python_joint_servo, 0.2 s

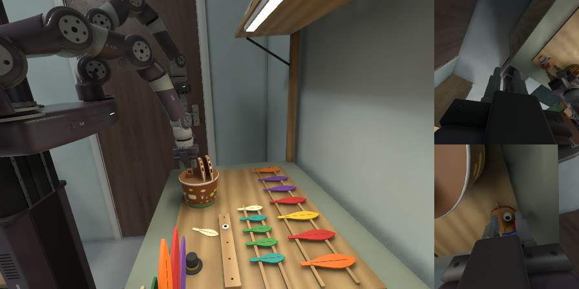R joints -48 67 23 65 -3 23 150, 374 157 54, 4 2 -100, -99 15 -4, 33. L joints 38 18 23 105 0 32 -16, 345 414 290, 1 0 -100, 39 -92 0, 24. Torso joints 873. Base. Camera 474 -621 413, 2 96 -30, 100 -5 -6
right.servo_j([-0.845, 1.165, 0.394, 1.129, -0.054, 0.409, 2.618])
right.gripper.move(0.033)
left.servo_j([0.668, 0.323, 0.402, 1.839, 0.007, 0.567, -0.272])
left.gripper.move(0.024)
torso.move(0.873)
base.move(0.000, 0.000, 0.000)

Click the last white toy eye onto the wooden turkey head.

right.servo_j([-0.811, 1.032, 0.412, 1.231, -0.053, 0.425, 2.471])
left.servo_j([0.668, 0.322, 0.402, 1.840, 0.006, 0.566, -0.271])
